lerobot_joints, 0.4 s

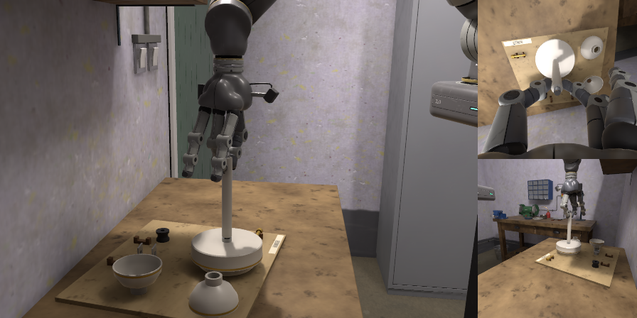R joints -1 41 -3 93 -9 53 -70, 661 -1 240, 2 3 -100, 62 78 4, 15, tips 0 -21 175, 30 101 174, 0 17 178, -30 100 174. Torso joints 925. Camera 856 937 482, -22 -94 -24, -97 23 1
{"j1.pos": -1.1, "j2.pos": 40.6, "j3.pos": -2.8, "j4.pos": 92.9, "j5.pos": -9.0, "j6.pos": 52.7, "j7.pos": -69.7, "grip.pos": 10, "thumb_x.pos": 0.0, "thumb_y.pos": -21.2, "thumb_z.pos": 175.5, "index_x.pos": 30.3, "index_y.pos": 100.8, "index_z.pos": 174.0, "middle_x.pos": 0.0, "middle_y.pos": 17.0, "middle_z.pos": 177.5, "ring_x.pos": -30.3, "ring_y.pos": 100.4, "ring_z.pos": 174.4, "t1.pos": 925.1}

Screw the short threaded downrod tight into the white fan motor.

{"j1.pos": -12.4, "j2.pos": 41.6, "j3.pos": -17.0, "j4.pos": 93.4, "j5.pos": 1.9, "j6.pos": 52.8, "j7.pos": -26.3, "grip.pos": 0, "thumb_x.pos": 0.0, "thumb_y.pos": -5.6, "thumb_z.pos": 169.6, "index_x.pos": 30.3, "index_y.pos": 99.4, "index_z.pos": 174.8, "middle_x.pos": 0.0, "middle_y.pos": -4.0, "middle_z.pos": 168.6, "ring_x.pos": -30.3, "ring_y.pos": 99.1, "ring_z.pos": 175.1, "t1.pos": 924.9}
